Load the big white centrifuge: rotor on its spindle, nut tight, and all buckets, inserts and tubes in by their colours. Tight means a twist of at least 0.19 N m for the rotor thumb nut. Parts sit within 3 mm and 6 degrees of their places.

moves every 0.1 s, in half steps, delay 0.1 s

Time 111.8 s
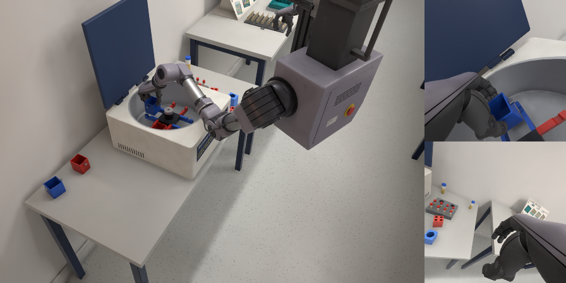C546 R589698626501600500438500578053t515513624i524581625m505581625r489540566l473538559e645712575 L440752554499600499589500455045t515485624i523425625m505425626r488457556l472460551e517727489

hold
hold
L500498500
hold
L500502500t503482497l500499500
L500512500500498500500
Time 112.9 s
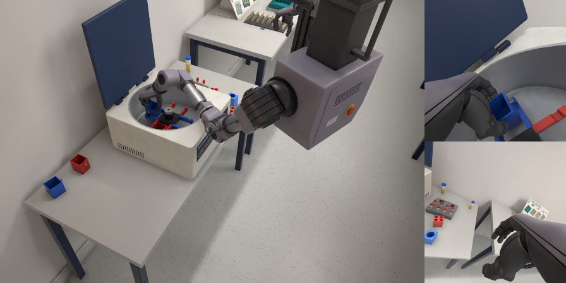C546 R589698627501600500438500578053t515513624i524581625m505581625r489540566l473538559e645712575 L440760554500600499590500456045t516485624i523425625m505426626r488457556l472459551e517728487

L500520500
L500514500
L500510500
L500506500
L500502500
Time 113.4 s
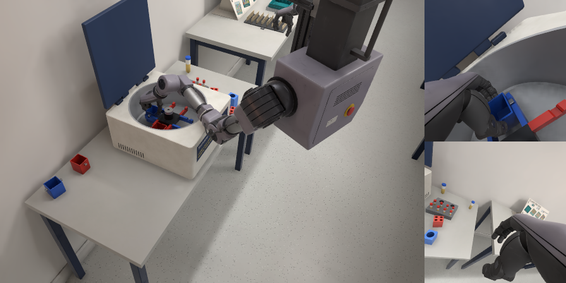C546 R589698627500600500438500578053t515513624i524581625m505581625r489540566l473538559e645712575 L440766554500600499590500456045t515485624i523425625m505425626r488457556l472459551e518729486

L500500500
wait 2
L500500500t501491499i500504499m500505498
Lt501500500i500501500m500501500
Lt500501500i500499500m500499500
L500496500
L500482500t499500500i500499500m500499500
L500462497500502500500t500501500i500499500m500499500
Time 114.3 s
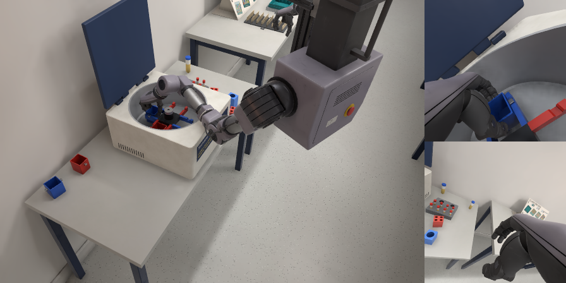C546 R589698627500600500438500578053t515513624i524581625m505581625r489540566l473538559e645712575 L440765554499600499590500456049t515487624i523424625m505424626r488457556l472459551e518729486

L496438481500514500500t500504500i500495500m500495500
L490424460500528500500t500506500i501492500m500491500r500502504l500502504
L481426430499542499500t500504500r500503506l500501504
L478432409499554499500t500501500m500496499r500502508l500501504
L478444403499558499500l500501504
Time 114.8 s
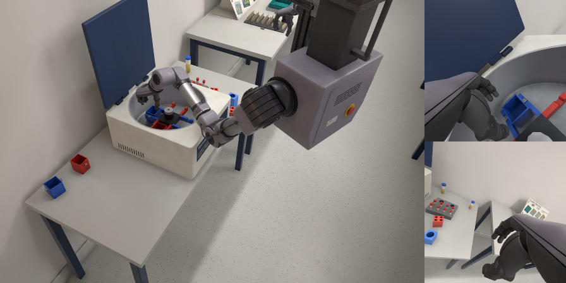C546 R589698627500600500438500578053t515513624i524581625m505581625r489540566l473538559e645712576 L438749546499600499579500439061t515492624i524417625m505416626r488459559l473461554e513731481

L479454405500558497500r500500504l500501504
L480462409500556497500l500501504
L479466410499554499500l500501502
L480470412500550497500
L482474413500548497500
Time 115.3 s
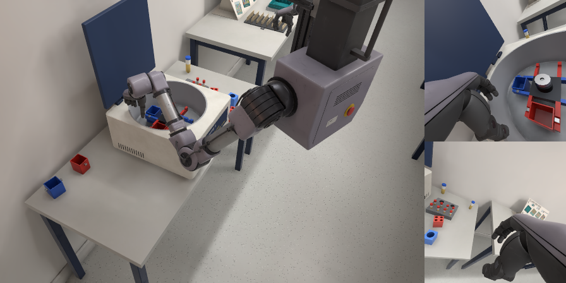C546 R589698626500600500438500578053t515513624i524581625m505581625r489540566l473538559e645712575 L432736519498600499533499406061t515491624i524415625m505415625r489460566l473462559e485727443

L480478412501544499500
L482484416503538497500
L485496434502526496500
L487506454500518497500
L494508476
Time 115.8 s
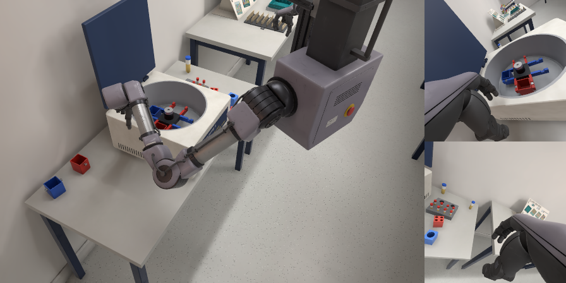C546 R588698626500600500438500578053t515513624i524581625m505581625r489540566l473538559e645712575 L427732498499600500499500400061t515491624i524415625m505415625r489460566l473463559e474711415

L497502491
hold
hold
B499502498
B496509493
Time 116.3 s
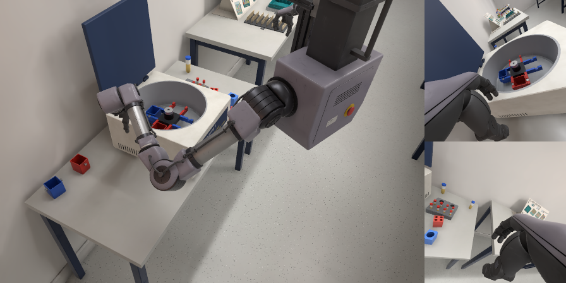C546 R589698626501600500438500578053t515513624i524581625m505581625r489540566l473538559e645712575 L427733496500600500497500400061t515491624i524415625m505415625r489460566l473463559e473710414

B492519485
B489529478
B486538471
B483546464
B481552460
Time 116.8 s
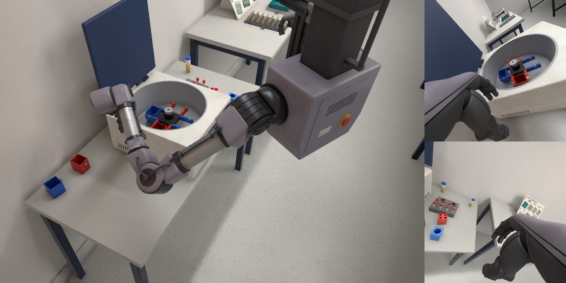C546 R594698613500600500444500583053t515513624i524581625m505581625r489540566l473538559e646712560 L422733496500600500489500401061t515491624i524415625m505415625r489460566l473463559e464710410

B479557456
B478561452
B478562451
B478562451
B478561453
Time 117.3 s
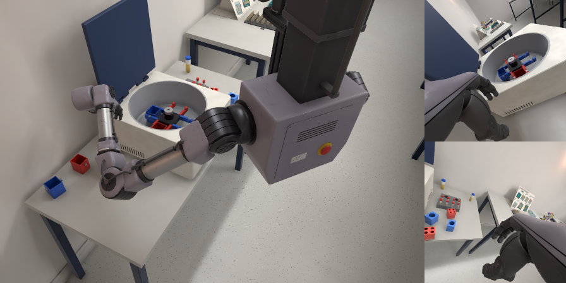C546 R601698578500600500461500592053t515513624i524581625m505581625r489540566l473538559e641712514 L409733496500600500470500405061t515491624i524415625m505415625r489460566l473463559e432710404

B479557456
B481551460
B484543466
B486536471
B490527478
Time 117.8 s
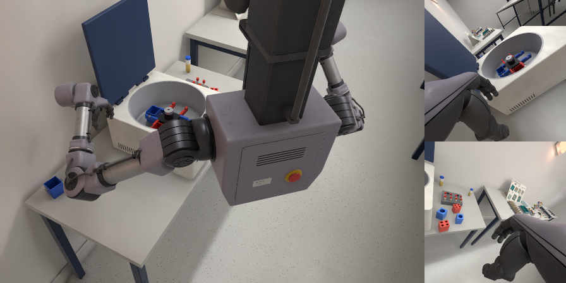C546 R601698553500600500474500597053t515513624i524581625m505581625r489540566l473538559e633712486 L401733498500600500457500410061t515491624i524415625m505415625r489460566l473463559e413710404

B493518486
hold
hold
hold
hold
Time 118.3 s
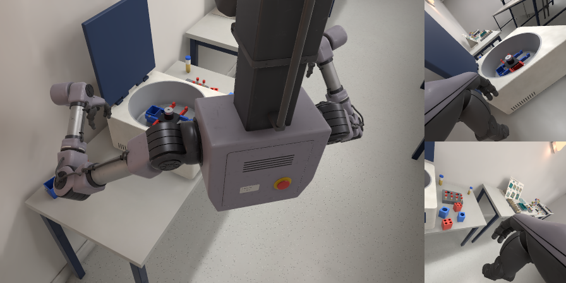C546 R601698547501600500478500597053t515513624i524581625m505581625r489540566l473538559e630712476 L399733499500600500454500411061t515491624i524415625m505415625r489460566l473463559e406710404

hold
hold
hold
L486512497t500501500i500499500m500499500
L471526493t500503500i500497500m500497500
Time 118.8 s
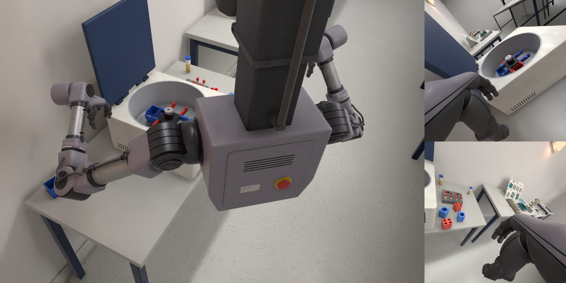C546 R601698547501600500478500597053t515513624i524581625m505581625r489540566l473538559e630712476 L398733499500600500454500411061t515491624i524415625m505415625r489460566l473463559e406710404

L453542488
L439558487
L427572484
L423578483
L423588483
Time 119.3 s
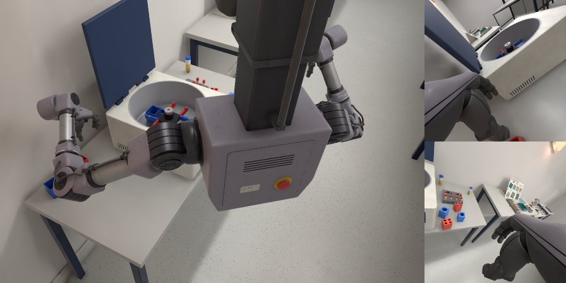C546 R601698547501600500478500597053t515513624i524581625m505581625r489540566l473538559e630712476 L380751494501600500454500411067t515494624i524413625m505412625r489460566l473463559e406710404

L433590485
L449588488
L461584491
L480566496
L494546500
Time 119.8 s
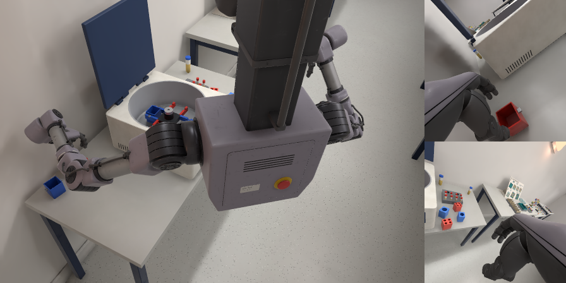C546 R601698547501600500478500597053t515513624i524581625m505581625r489540566l473538559e630712476 L368772491501600500454500411067t515494624i524413625m505412625r489460566l473463559e409713414

L498524499
L500508500
hold
hold
hold
hold
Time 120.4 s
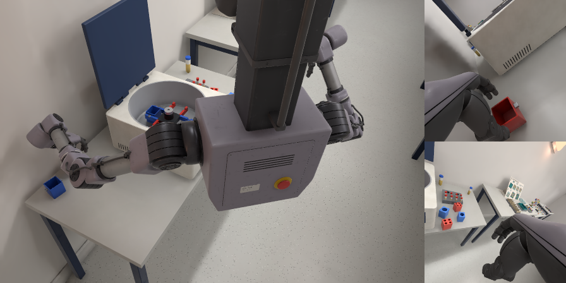C546 R601698547501600500478500597053t515513624i524581625m505581625r489540566l473538559e630712476 L367776491500600500454500411067t515494624i524413625m505412625r489460566l473463559e411714417

L499508502500502500500t500498500i500502500m500502500
L500520504t500495500i500505500m500505500
L502526505500502500500
L501526503t500495500i500505500m500505500
L500520500t500496500i500505500m500505500
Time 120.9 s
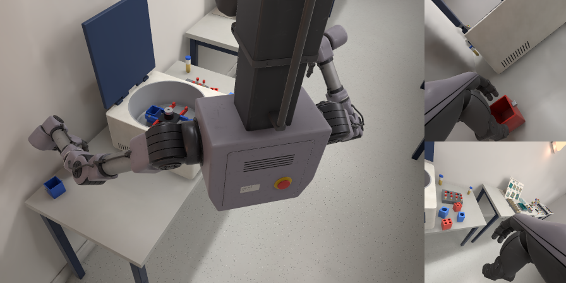C546 R601698547501600500478500597053t515513624i524581625m505581625r489540566l473538559e630712476 L368781492500600500453500412058t515490624i524417625m505417625r489460566l473463559e412714421

L500514500t500496500i500505500m500505500
Lt500496500i500505500m500505500
L500502500t500501500i500505500m500505500
Li500505500m500505500
Lt500499500i500501500m500500501
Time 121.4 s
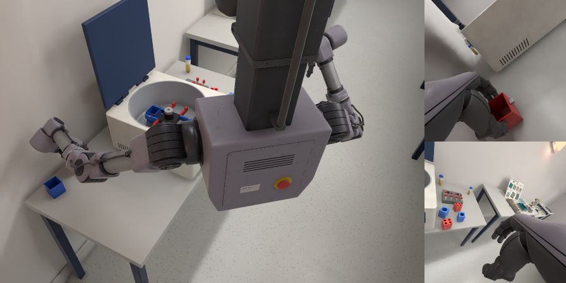C546 R601698547501600500478500597053t515513624i524581625m505581625r489540566l473538559e630712476 L368783492500600500453500412049t515487624i523424625m505424625r489460566l473463559e413714423

Lt501490499i500501499m500501499r500500499l500500499
Lt501482498i500504499m500503499r500500497l500500497
L500496500t501481497i499507499m500507498
L500480500t501484498i499509499m500508498r500500497
L501460498t501483497i499511498m500511497r500500497l500500498
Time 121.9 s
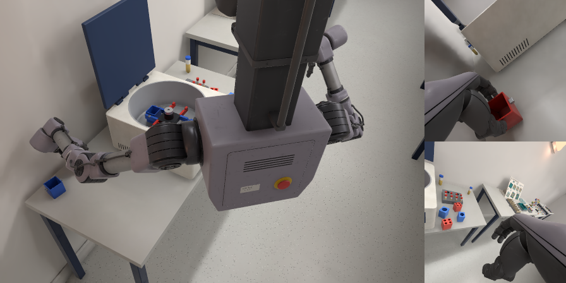C546 R601698547501600500478500597053t515513624i524581625m505581625r489540566l473538559e630712476 L368783492500600500453500412045t515484624i523423625m505423625r489460563l473463557e413714423

L504434495l500500498
L514410492r500500497l500500498
L530396490m500509498r500499497l500499498
L547388489
L568392492t502482497i499509499r500499498l500499498
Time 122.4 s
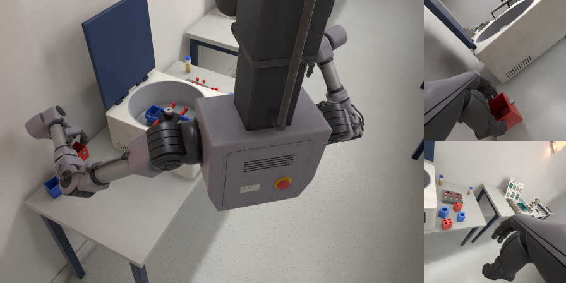C546 R601698547501600500478500597053t515513624i524581625m505581625r489540566l473538559e630712476 L374758490499600500453499412045t514484624i523425625m505424625r488459558l473462554e405710403

L581398502
L592410517r500499498l500499498
L597422532501498496500
L598434547
L600442558
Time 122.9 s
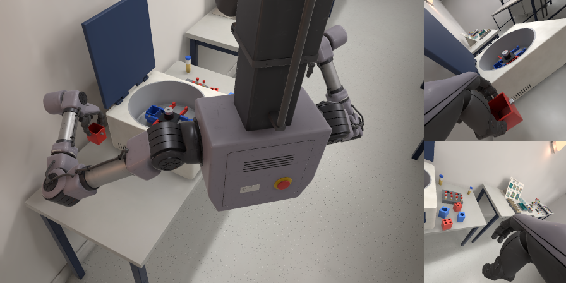C546 R601698547501600500478500597053t515513624i524581625m505581625r489540566l473538559e630712476 L399734495500600500454500411045t514484624i523425625m505424625r488458556l472461551e403707399

L599454571
L598462579
L596472585
L593478590
L589486591
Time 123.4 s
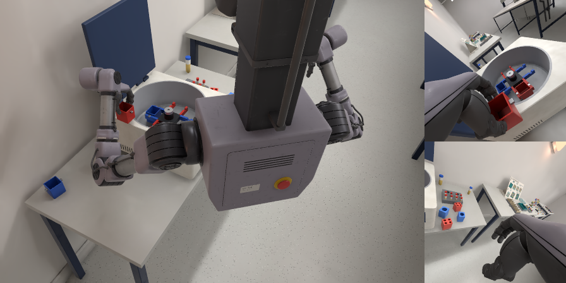C546 R601698547501600500478500597053t515513624i524581625m505581625r489540566l473538559e630712476 L422725514501600501454501411045t514484624i523425625m505424625r488458556l472461551e424723427

L590492593499500502500
L588500594
L586506598
L582516597500498500500
L583526595
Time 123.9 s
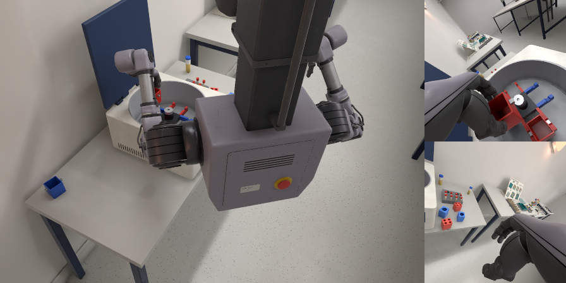C546 R601698547501600500478500597053t515513624i524581625m505581625r489540566l473538559e630712476 L447725540501600499454500411045t514484624i523425625m505424625r488458556l472461551e457721457

L581542590
L574558585
L560576566
L541586544
L522578521
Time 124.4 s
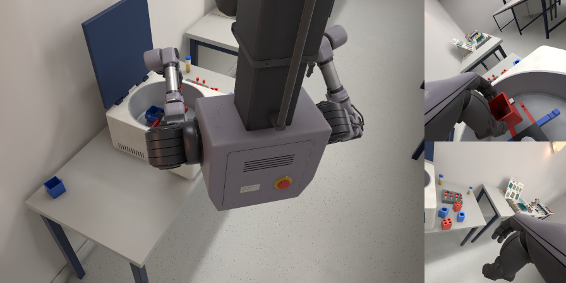C546 R601698547501600500478500597053t515513624i524581625m505581625r489540566l473538559e630712476 L467739562501600499454499411045t515484624i523424625m505424625r488458556l472461551e475711468

L507560509
L499534504
hold
L498502499
L498502499
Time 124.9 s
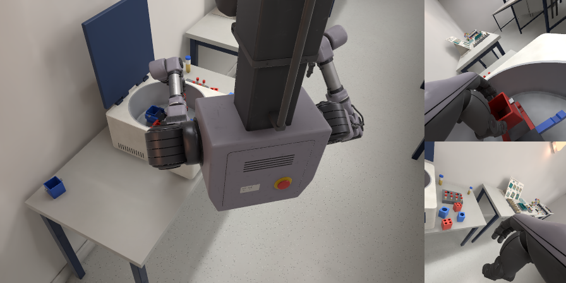C546 R601698547501600500478500597053t515513624i524581625m505581625r489540566l473538559e630712476 L469749564501600500455500411045t515484624i523425625m505424625r488458556l472461551e477712467

hold
hold
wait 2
L499502502
hold
L500504504
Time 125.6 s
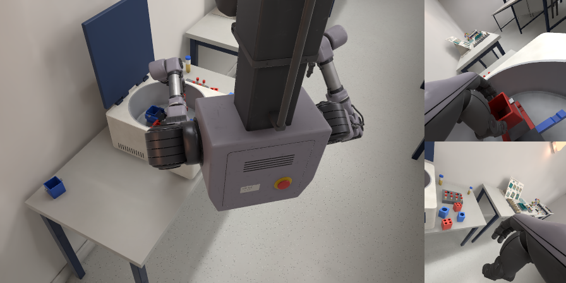C546 R601698547501600500478500597053t515513624i524581625m505581625r489540566l473538559e630712476 L468750564501600500455500411045t515484624i523425625m505424625r488458556l472461551e477712467

L500504504498498499500
L501506503
L499506502
L500510500
L500508500
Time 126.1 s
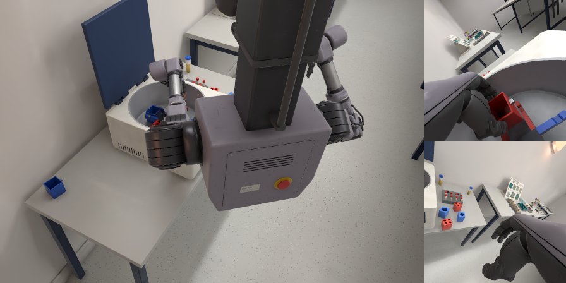C546 R601698547501600500478500597053t515513624i524581625m505581625r489540566l473538559e630712476 L468752564501600499456499410045t515484624i523425625m505424625r488458556l472461551e476711468

hold
L500500500
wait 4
L501498503
hold
hold
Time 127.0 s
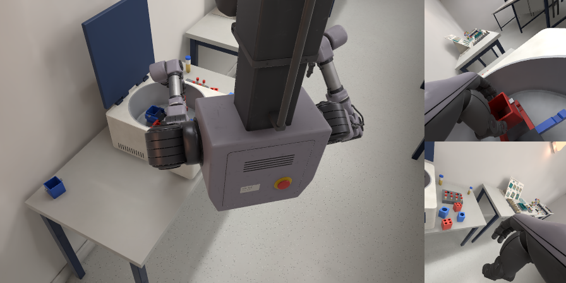C546 R601698547501600500478500597053t515513624i524581625m505581625r489540566l473538559e630712476 L469753565501600499456499410045t515484624i523425625m505424625r488458556l472461551e476711468

hold
L498512499
L498526499
L499536497500502500500
L500534500
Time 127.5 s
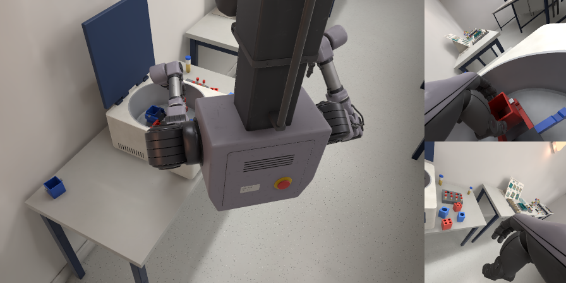C546 R601698547501600500478500597053t515513624i524581625m505581625r489540566l473538559e630712476 L468758564501600499455499411045t515484624i523424625m505424625r488458556l472461551e476712467

L500532500
L500526500
L500520500
L500514500
L499508502
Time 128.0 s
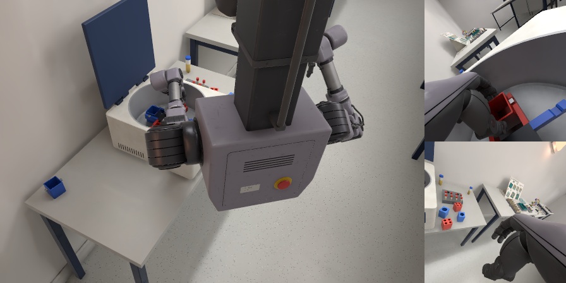C546 R601698547501600500478500597053t515513624i524581625m505581625r489540566l473538559e630712476 L468765564501600499455499411045t515484624i523424625m505424625r488458556l472461551e475712467

L500508500
hold
L500500500
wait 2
Lt501491499i500505499m500504499
L500500500500498500500t500501500i500501500m500501500
Li500499500m500499500
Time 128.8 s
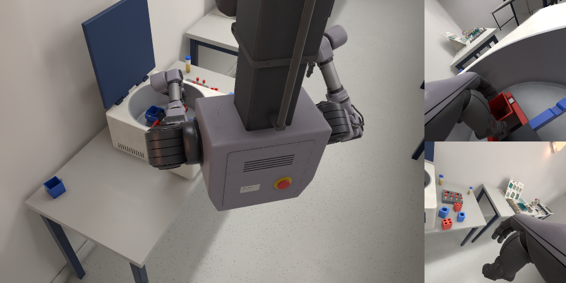C546 R601698547501600500478500597053t515513624i524581625m505581625r489540566l473538559e630712476 L468765565501600499455499411046t515485624i523424625m505424625r488458556l472461551e475712467

L500498500
L500482500t500499500i500498500m500499500
L498458499t500501500m500499500
L494430493500494500500t500504500i500495500m500494500
L482412485500488500500t500506500i501493500m500492500r500501505l500501504
